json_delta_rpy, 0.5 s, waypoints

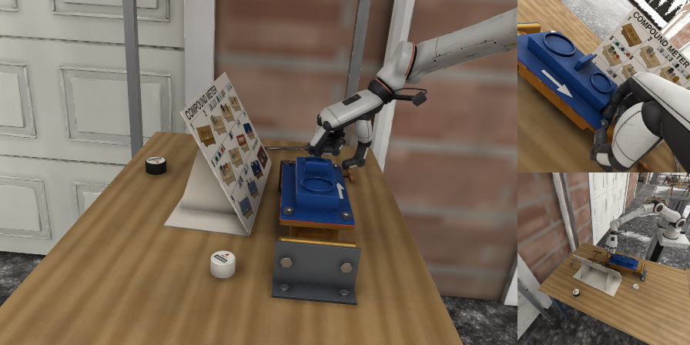R 501 -618 107, 5 0 -100, 100 0 5, 13, tips 25 42 154, 25 91 157, 9 61 105, -14 57 94, -30 55 84. Base. Camera 827 329 516, -14 -91 -40, -99 12 6

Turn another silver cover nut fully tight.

{"arm": {"position": {"x": 0.3, "y": -1.1, "z": 1.4}, "rotation": {"roll": 0.0, "pitch": -1.4, "yaw": 0.1}, "grip": 0.05, "thumb": {"thumb_x": 0.0, "thumb_y": 4.0, "thumb_z": 0.0}, "index": {"index_x": 1.0, "index_y": -6.0, "index_z": -0.9}, "middle": {"middle_x": -0.3, "middle_y": 0.1, "middle_z": 0.0}, "ring": {"ring_x": -0.1, "ring_y": 0.1, "ring_z": -0.1}, "little": {"little_x": 0.4, "little_y": -0.1, "little_z": 0.0}}, "base": {"forward": 0.2, "left": -0.1, "turn_left": 0.0}}
